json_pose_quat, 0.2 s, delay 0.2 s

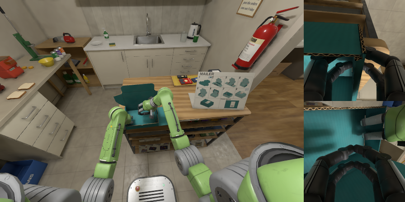R 530 24 970, 23 55 -80, -10 84 54, 0, tips 18 -6 146, 18 5 146, -18 4 146, -18 -7 146. L 517 139 878, 40 2 -92, -5 100 0, 4, tips 18 12 143, 18 -8 140, -18 -9 143, -18 12 143. Base. Head -6 48. Camera 106 -9 1547, 66 -7 -74, -10 -99 0
{"right": {"position": [0.530, 0.024, 0.970], "rotation": [0.128, -0.016, 0.949, 0.286], "gripper": 0.000, "thumb": [0.018, -0.006, 0.146], "index": [0.018, 0.005, 0.146], "middle": [-0.018, 0.004, 0.146], "ring": [-0.018, -0.007, 0.146]}, "left": {"position": [0.517, 0.139, 0.878], "rotation": [0.205, -0.024, 0.978, 0.003], "gripper": 0.004, "thumb": [0.018, 0.012, 0.143], "index": [0.018, -0.008, 0.140], "middle": [-0.018, -0.009, 0.143], "ring": [-0.018, 0.012, 0.143]}, "base": [0.000, 0.000, 0.000], "head": [-0.100, 0.841]}

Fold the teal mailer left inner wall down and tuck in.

{"right": {"position": [0.548, 0.073, 0.969], "rotation": [0.151, -0.016, 0.895, 0.420], "thumb": [0.018, -0.004, 0.145], "index": [0.018, 0.001, 0.144], "middle": [-0.018, 0.002, 0.145], "ring": [-0.018, -0.004, 0.145]}, "left": {"position": [0.518, 0.140, 0.867], "rotation": [0.206, -0.023, 0.978, 0.004], "gripper": 0.000, "thumb": [0.018, 0.007, 0.142], "index": [0.018, -0.004, 0.141], "middle": [-0.018, -0.003, 0.141], "ring": [-0.018, 0.002, 0.140]}, "head": [-0.102, 0.841]}
